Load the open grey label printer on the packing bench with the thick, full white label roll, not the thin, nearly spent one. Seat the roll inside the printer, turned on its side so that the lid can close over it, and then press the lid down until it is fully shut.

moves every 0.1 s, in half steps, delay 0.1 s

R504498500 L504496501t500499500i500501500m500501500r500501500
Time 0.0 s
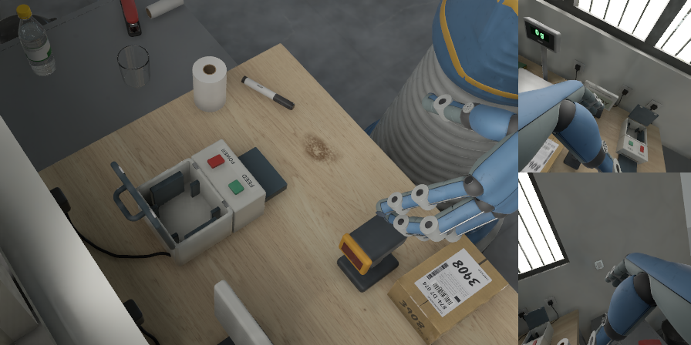C560 R507681561485558420403476500153t526483696i537667699m507668700r478668694e633615673 L573694371438565544539477589154t526517696i537333699m507332700r478331694e597580441

L490500503t500491502i500509501m500509500r500509500
L471506502499500502500t500490501m500512500r500512500
L441516503497498503500t500492501i500506500m500505500r500505500
L412526505t500498500i500501500r500504500
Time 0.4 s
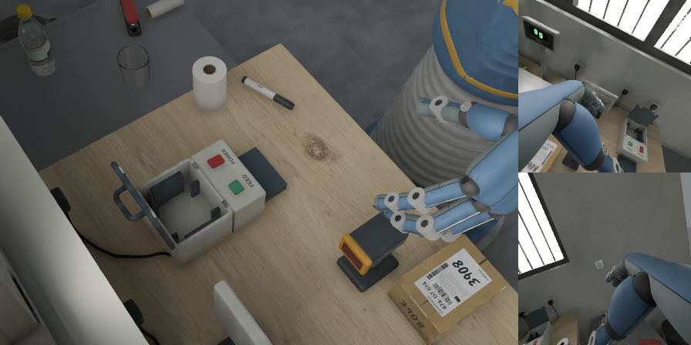C560 R507681561485558420403476500153t526483696i537667699m507668700r478668694e633615673 L570695371437565544539477589139t527507698i537342700m507342700r478342694e596581442

L388534508494496504500t500494501i500505501m500502500e437548553
L370542514494496504500t500498500i500502500m500504500e429558562
R504498501 L363548526493496506500t500495501i500504501m500501500e427566572
L361554536493494506500t500502500i500499500m500501500e429570582
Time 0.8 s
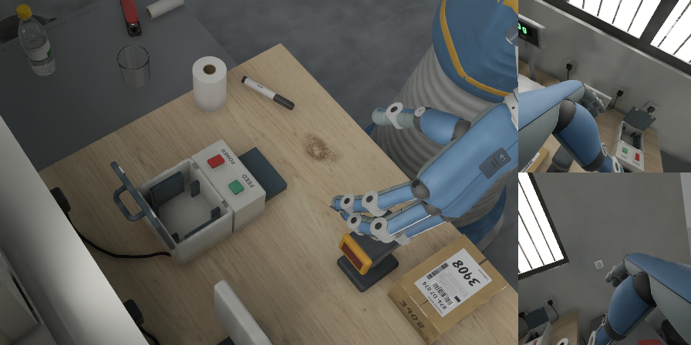C560 R507681561485558420403476500153t526483696i537667699m507668700r478668694e633615673 L554700371436564542539479590133t527504698i537346700m507344700r478344694e589585446

L365558548493494506500m500501500e432574592
L370560559493494506500e437580602
L376564572493494506500e443584613
L384568584493494506500e451588620
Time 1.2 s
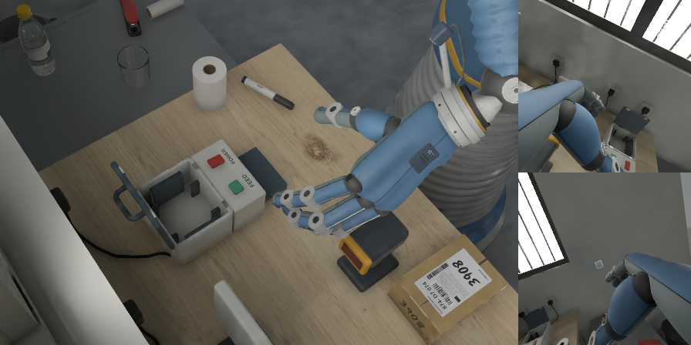C560 R507681561485558420403476500153t526483696i537667699m507668700r478668694e633615673 L533709377434564539537483591135t527505699i537345700m507345700r478344694e580595456

L394570596493494506500e465582624
L407572607493496506500e487554604
L420572617493496506500e507524582
L434570627495496507500e519502561
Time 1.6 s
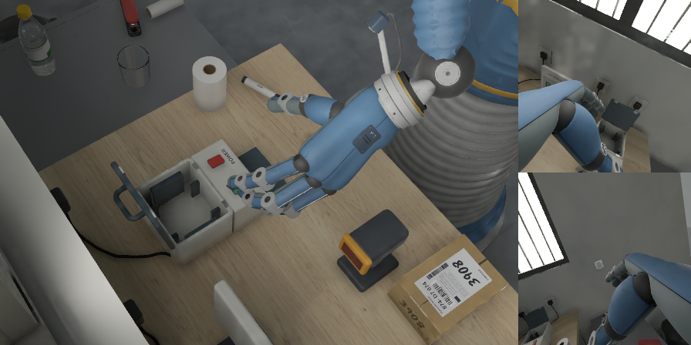C560 R507681562485558420403476500153t526483696i537667699m507668700r478668694e633615673 L516720391431563535536487593135t527505699i537345700m507345700r478344694e574606473

L450568635496496505500e523494550
L464568643496496505500e522494547
L479564648497498503500e522496543
L494562652497498503500e521498540
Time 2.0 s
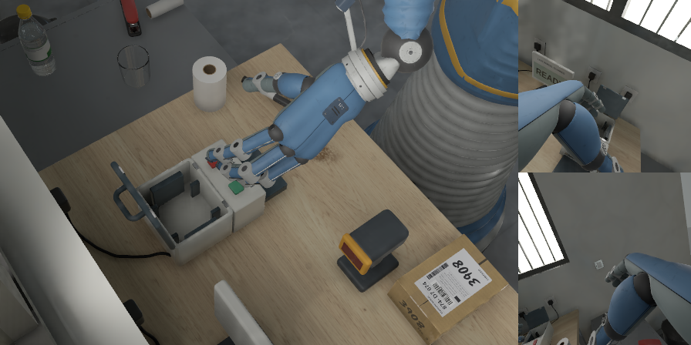C560 R507681562485558420403476500153t526483696i537667699m507668700r478668694e633615673 L508730410427561531533492594135t527505699i537345700m507345700r478344694e577606482

L511556653497498503500e519500533
L527550652496500505500e515496523
L537550647496500505500e505500510
L538554646496500505500e490510494
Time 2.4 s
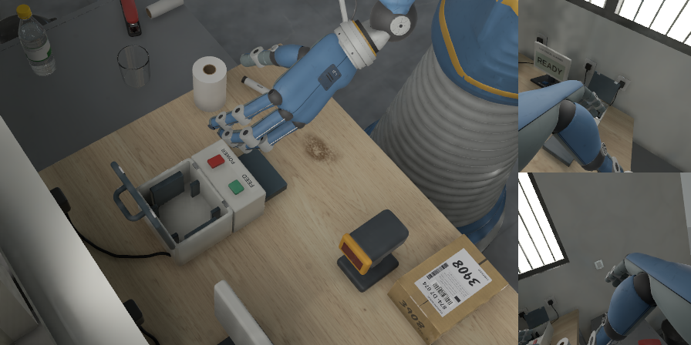C560 R507681562486558419403476500153t526483696i537667699m507668700r478668694e633614673 L508739433425561526531497595135t527505699i537345700m507345700r478344694e581607491

L523564627e465528474
L501576601500502504500e437548447
L485576567501504503500e420558424
L475568537501504503500e419558411
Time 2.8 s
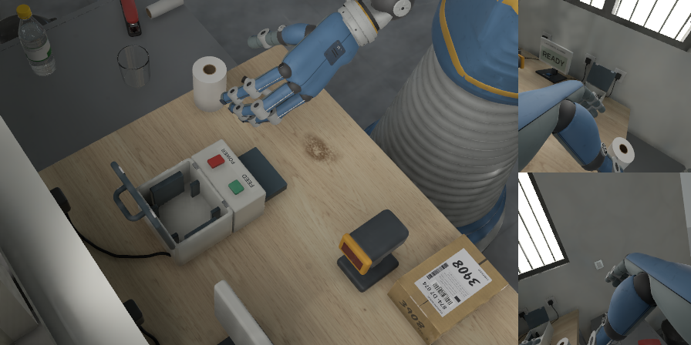C560 R507681562485558420403476500153t526483696i537667699m507668700r478668694e633615673 L511750454423559523529501596135t527505699i537345700m507345700r478344694e576613490

L477546515e437542420
hold
L494508498
hold
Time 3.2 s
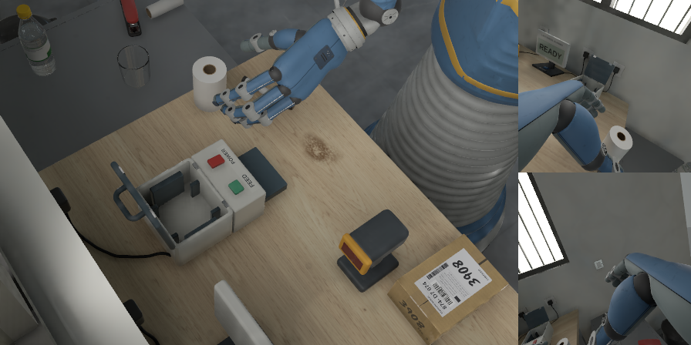C560 R507681562485558420403476500153t526483696i537667699m507668700r478668694e634615673 L508757456423559523530501595135t527505699i537345700m507345700r478344694e569618482

hold
L500498496
hold
hold
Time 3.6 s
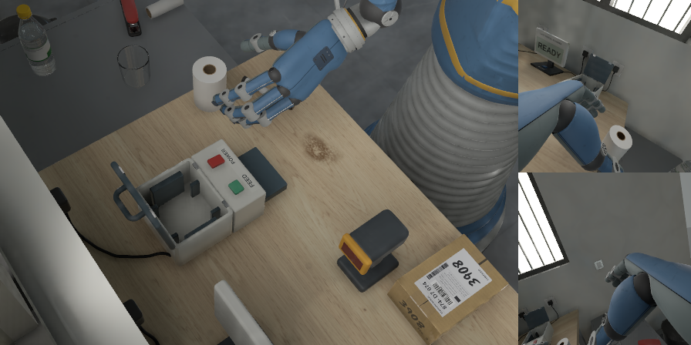C560 R507681562485557419403476500153t526483696i537667699m507668700r478668694e633615673 L508757456423559524530500595135t527505699i537345700m507345700r478344694e568618481

hold
L502496494
L503494493
hold
hold
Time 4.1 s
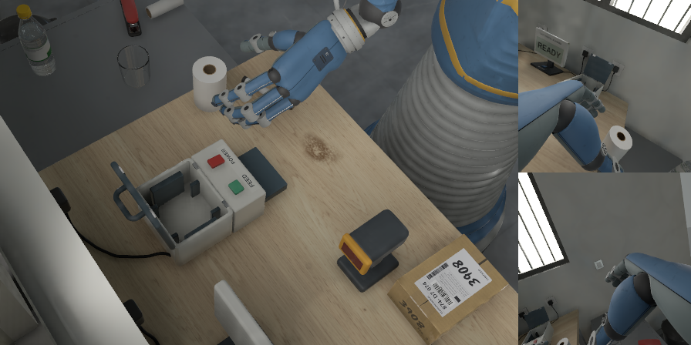C560 R507681562485557419403476500153t526483696i537667699m507668700r478668694e633615673 L508756456423559524530500595135t527505699i537345700m507345700r478344694e568618480

hold
hold
L492508503t500495500i500505500m500507500r500507500
L480520507t500490500i500510500m500512500r500512500
L463536513t500491499i500510499m500512500r500512500
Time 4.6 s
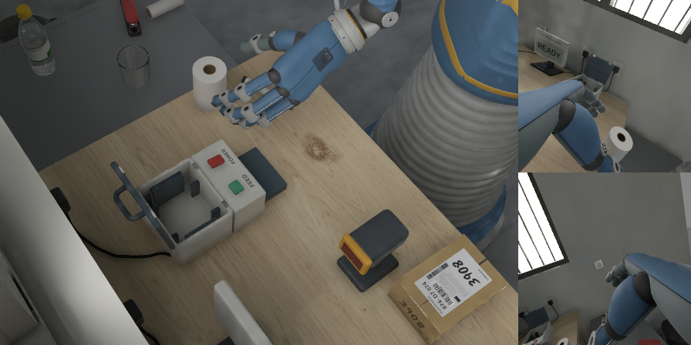C560 R507681562485557419403476500153t526483696i537667699m507668700r478668694e633615673 L508756455423559524530500595132t527504699i537346700m507347700r478346694e568617480

L450544517502498501500t500491499i500510499m500512500r500512500
L444548517t500490500i500511500m500512500r500512500
L444546517t500488500i500513500m500512500r500512500
L454538514t500489500i500513500m500512500r500512500
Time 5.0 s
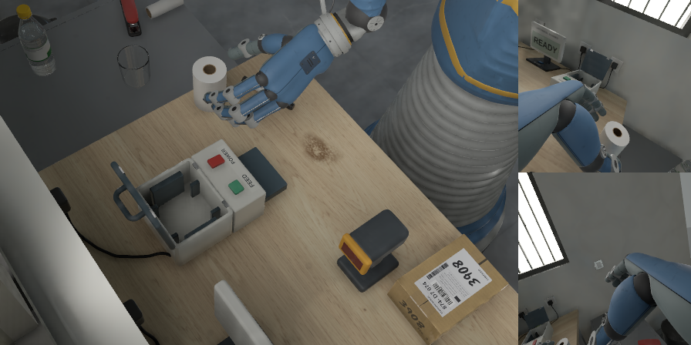C560 R507681562485558420403476500153t526483696i537667699m507668700r478668694e633615673 L501762458423558524530500595103t527491698i537361699m507363700r478363694e565623480

L464528510t500490500i500512500m500512500r500512500
L479516505t500490500i500512500m500512500r500512500
Lt500490500i500512500m500512500r500512500
Lt500490500i500511500m500505500r500505500
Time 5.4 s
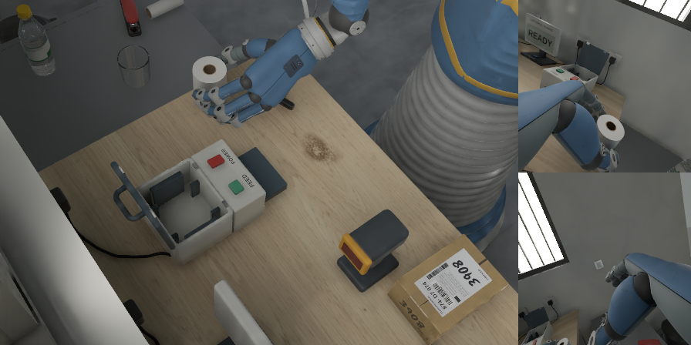C560 R507681562485558420403476500153t526483696i537667699m507668700r478668694e634615673 L494768460422558524530500596073t527477698i537378700m507379700r478378694e563628481

Lt500501500i500499500m500501500r500504500
L501500498t500489499i500503499m500503499
Lt501476496i500510498m500506498
Lt501467494i500516497m500509497
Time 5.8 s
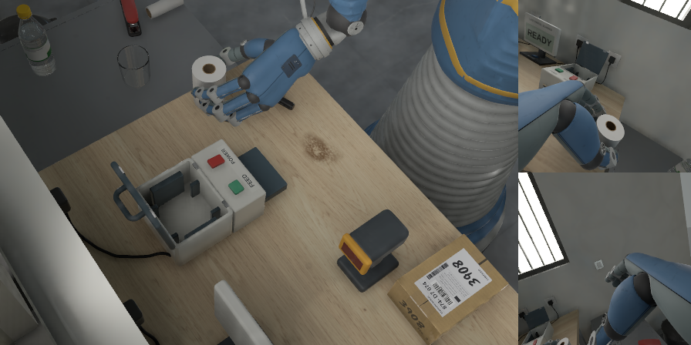C560 R507681562485557419403476500153t526483696i537667699m507668700r478668694e634615673 L494768460423559524530500596068t527476698i537382700m507382700r478386694e563628481

Li500516497
Lt501467493i499520496m500513497r500504500
hold
hold
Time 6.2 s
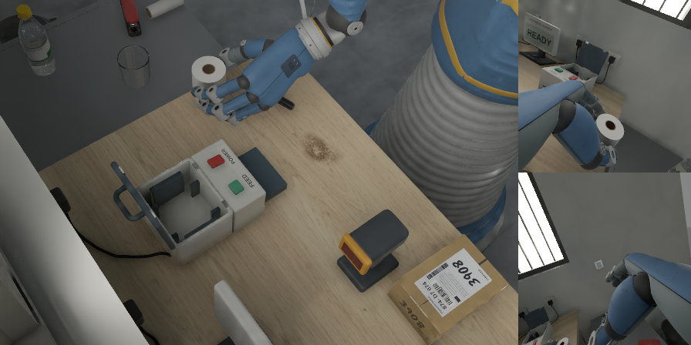C560 R507681562485558419403476500153t526483696i537667699m507668700r478668694e633615673 L494768460423559524530500596065t527473698i537383699m507382700r478388694e563629481

L501490496496502494500
L500480496490504487500e511468487
L498466495482506480500e521442478
L493452495478508474500e534424483
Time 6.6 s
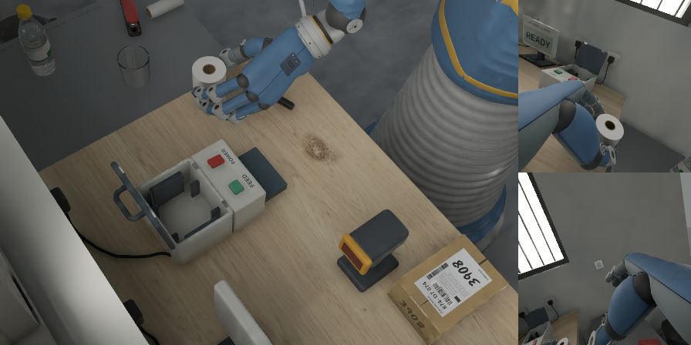C560 R507681562485557419403476500153t526483696i537667699m507668700r478668694e633615673 L494767460426563523531502595065t527473698i536383699m507382700r478390694e564625480

L493450495472508468500e543418493
L493454495469510464500e542424493
L494468493466512461500e537444504
L495482492466512461500e527462502
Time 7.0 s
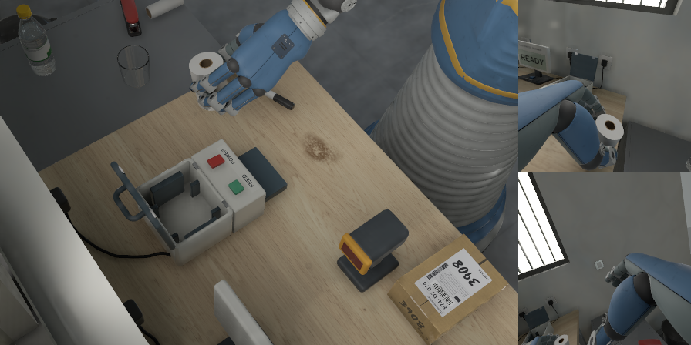C560 R507681562485558419403476500153t526483696i537667699m507668700r478668694e634615673 L493762459437576516535510593065t527473698i536383699m507382700r478390694e570615479

L494494489466512461500e517480505
L493498491466512461500e507490494
L495500492466512461500e499498491
L495500492466512461500e496506500
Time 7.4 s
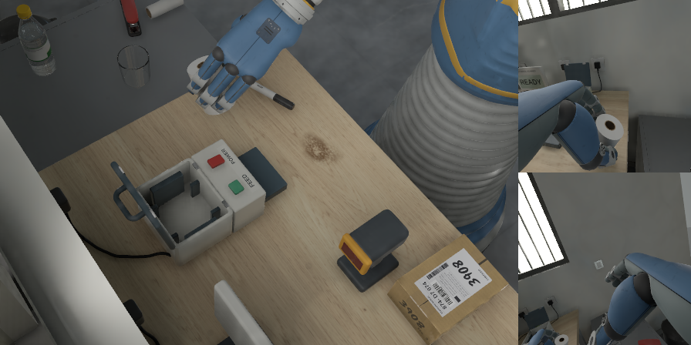C560 R507681562485558419403476500153t526483696i537667699m507668700r478668694e634615673 L493762457455589504543518588065t527473698i536383699m507382700r478390694e574609479

L495504492466512461500
L495506492466514461500
L495506492466514461500
L495506492466514461500
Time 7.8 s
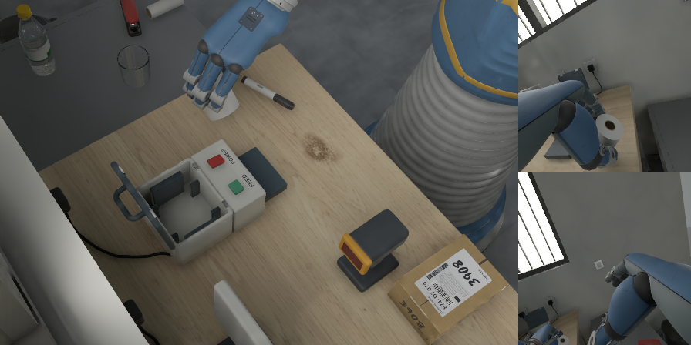C560 R507681562485558420403476500153t526483696i537667699m507668700r478668694e634615673 L493764455477597487554523581065t527473698i536383699m507382700r478390694e574609480

L495506492465512463500
L495508492465512463500
L497510492465512463500
L495510492466514461500
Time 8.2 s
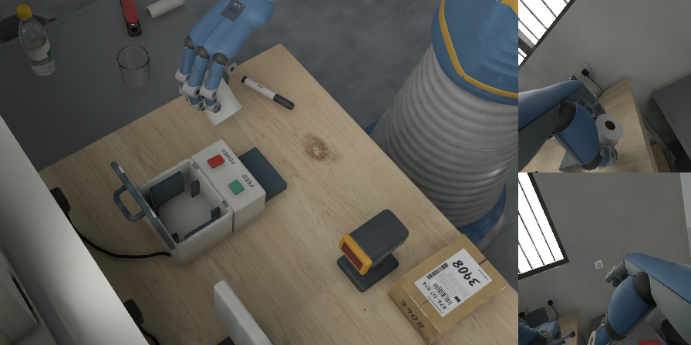C560 R507681562485558420403476500153t526483696i537667699m507668700r478668694e634615673 L493765453494596472562526574065t527473698i536383699m507382700r478390694e572613481

L495512492466514461500
L495516492466512461500
L498526493469512464500
L500534494474510468500
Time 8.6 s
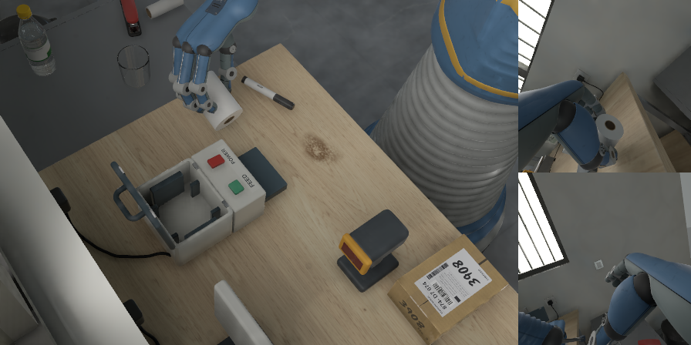C560 R507681562485558420403476500153t526483696i537667699m507668700r478668694e634615674 L493768451513587453573524564065t527473698i536383699m507382700r478390694e566623482

L500538494478508474500
L500534496483506483500
L501522496
L503510499495504496500
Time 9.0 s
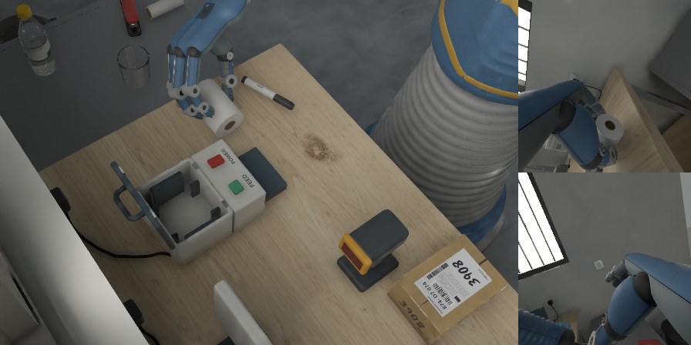C560 R507681562485558420403476500153t526483696i537667699m507668700r478668694e634615674 L493773450521580444577521560065t527473698i536383699m507382700r478390694e563631483

hold
hold
hold
hold
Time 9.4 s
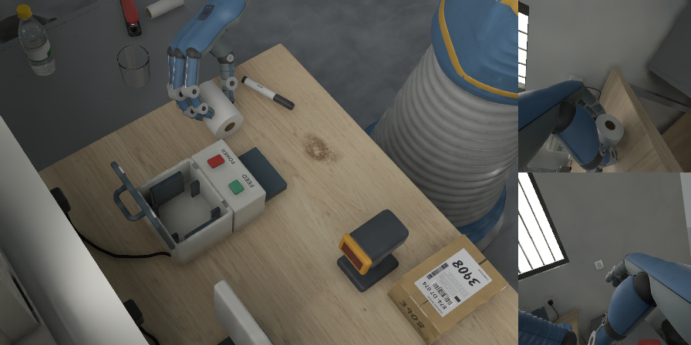C560 R507681562485557419403476500153t526483696i537667699m507668700r478668694e634615674 L493774450521579443578521559065t527473698i536383699m507382700r478390694e562633484

hold
L501496496501500498500
L501500498499500497500t500468494
L501508498497500497500
L503512499495500496500
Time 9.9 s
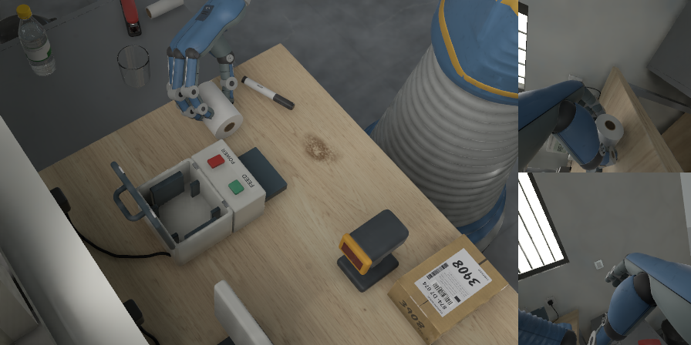C560 R507681562485558420403476500153t526483696i537667699m507668700r478668694e634615673 L493774450522579443578521559065t527473698i536383699m507382700r478390694e562634484

hold
hold
hold
hold
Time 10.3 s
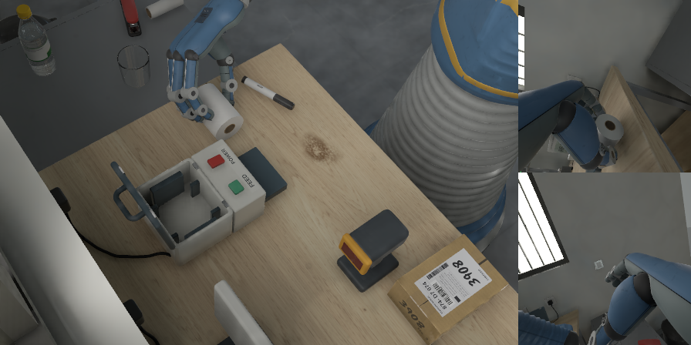C560 R507681562485558419403476500153t526483696i537667699m507668700r478668694e634615673 L493776450523577441579521558065t527473698i536383699m507382700r478390694e561636484

hold
L501496498
L501500498t500483498i500510499m501507499
L501504498t501500500i500501500m500501500
L501506498t500502500i500499500m500499500r500498500
Lt500502500i500497500m500497500r500497500
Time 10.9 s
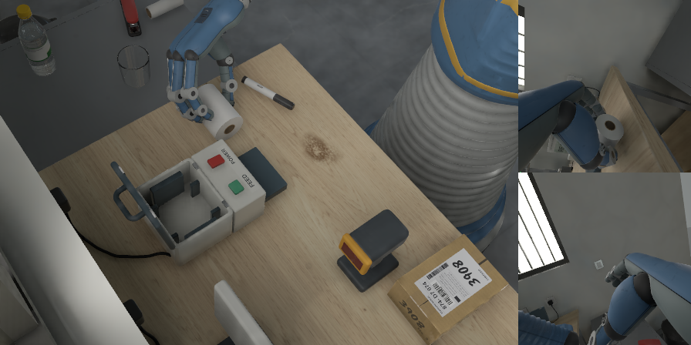C560 R507681562485558419403476500153t526483696i537667699m507668700r478668694e634615673 L493776450523578441579521558066t527474698i537382700m507382700r478390694e561636484

Lt500502500i500496500m500496500r500495500
L503500497t500506500i500492500m500490500r500488500
L503490497t500513500i500485500m500484499r500477500
L503476497t500519500i500479500m500479499r500474500
